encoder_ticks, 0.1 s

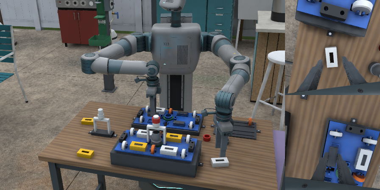R joints 90 34 -92 123 -92 88 6, 489 -115 90, 1 0 -100, -99 12 -1, 25. L joints 91 16 -98 40 97 -86 -54, 813 215 79, -1 -1 -100, -98 -20 2, 59. Torso joints 649. Base. Camera 2129 25 994, -89 -11 -44, -10 99 -4
3073,2432,998,3446,1003,3052,2117,25,3080,2229,934,2509,3151,1073,1434,59,649,0,0,2048

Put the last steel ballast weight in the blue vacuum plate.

3050,2425,985,3450,975,3043,2171,0,3061,2229,936,2507,3136,1096,1394,59,649,0,0,2048
